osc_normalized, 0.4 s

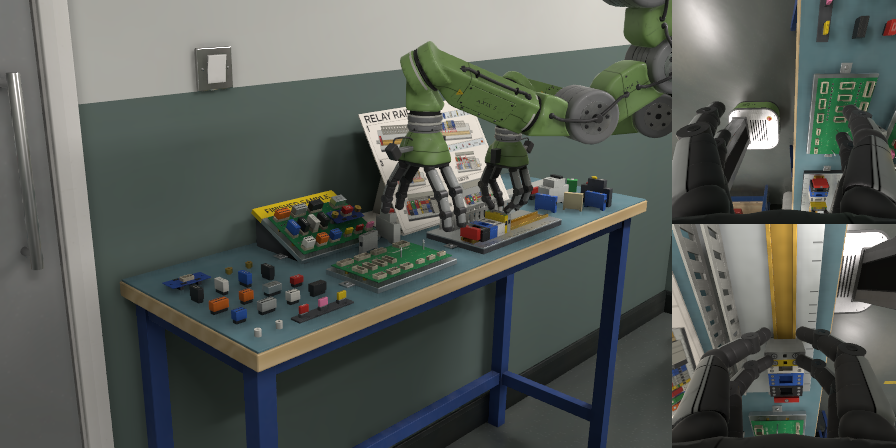R 393 95 75, 0 0 -100, -100 1 0, 27, tips 18 -21 147, 18 21 147, -18 22 146, -18 -21 146. L 279 518 164, 0 0 -100, 100 -4 0, 126, tips 18 74 147, 18 -74 147, -18 -74 147, -18 74 147. Base. Camera -570 1529 545, 70 -66 -29, -69 -73 -1

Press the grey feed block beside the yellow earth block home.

[-0.010, -0.007, -0.073, 0.000, 0.000, 0.000, 0.56, 0.000, 0.000, 0.000, 0.000, 0.000, 0.000, 0.000, 0.000, 0.000, 0.000, 0.000, 0.000, -0.007, -0.005, 0.005, 0.000, 0.000, 0.000, -1.00, 0.000, 0.000, 0.000, 0.000, 0.000, 0.000, 0.000, 0.000, 0.000, 0.000, 0.000, 0.000, 0.000, 0.000, 0.000]
